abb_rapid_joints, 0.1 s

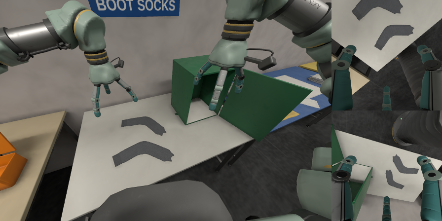R joints 118 43 -78 107 -118 145 104, 400 -210 1337, 0 0 -100, 0 100 0, 142, tips 0 -82 147, 71 41 147, -71 41 147. L joints 115 32 -92 95 -111 122 -68, 486 152 1269, 0 0 -100, 0 -100 0, 142, tips 0 82 147, 71 -41 147, -71 -41 147. Torso joints 495. Base. Head -7 42. Camera 110 -9 1537, 73 -9 -67, -12 -99 0
T_ROB_R: MoveAbsJ [117.8,43.1,-78.4,107.1,-117.7,145.1,104.3], vmax, fine, tool0;
T_ROB_R: g_MoveTo 142.1;
T_ROB_R: Set_thumb [0.0,-81.8,146.7];
T_ROB_R: Set_index [70.7,40.8,146.7];
T_ROB_R: Set_middle [-70.7,40.8,146.7];
T_ROB_L: MoveAbsJ [114.6,31.9,-92.4,95.0,-110.5,122.3,-67.9], vmax, fine, tool0;
T_ROB_L: g_MoveTo 142.1;
T_ROB_L: Set_thumb [0.0,82.0,146.6];
T_ROB_L: Set_index [71.1,-41.0,146.5];
T_ROB_L: Set_middle [-71.1,-41.0,146.5];
Set_torso [494.9];
Set_base [0.0,0.0,0.0];
Set_head [-7.1,42.1];

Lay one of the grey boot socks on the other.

T_ROB_R: MoveAbsJ [117.8,43.2,-78.5,107.1,-117.8,145.1,104.1], vmax, fine, tool0;
T_ROB_L: MoveAbsJ [114.6,31.7,-92.4,94.9,-110.5,122.3,-67.9], vmax, fine, tool0;
Set_base [0.8,35.4,-0.6];
